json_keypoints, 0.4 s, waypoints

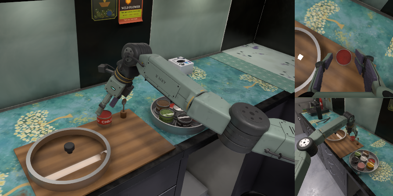R 946 302 928, 42 17 -89, 38 -92 0, 64. Camera 310 769 1440, 59 -63 -51, -70 -71 7
{"arm": {"points": [895.9, 281.0, 1034.5, 930.2, 340.5, 927.6, 962.5, 263.0, 927.7]}}

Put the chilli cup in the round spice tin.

{"arm": {"points": [896.5, 280.5, 1004.6, 931.0, 340.2, 897.8, 963.3, 262.7, 897.9]}}
